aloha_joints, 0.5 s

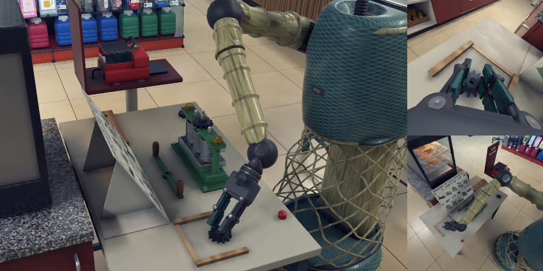R joints 113 -8 52 88 55 47 106, 834 306 46, 73 21 -65, 28 -96 0, 27. Torso joints 543. Base. Camera 1485 1159 969, -48 -71 -51, -84 54 4
[1.974, -0.140, 0.902, 1.537, 0.965, 0.824, 1.853, 0.24, 0.543, 0.000, 0.000, 0.000]

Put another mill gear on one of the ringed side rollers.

[2.019, -0.114, 0.922, 1.573, 0.999, 0.833, 1.834, 0.14, 0.544, 0.000, 0.000, 0.000]
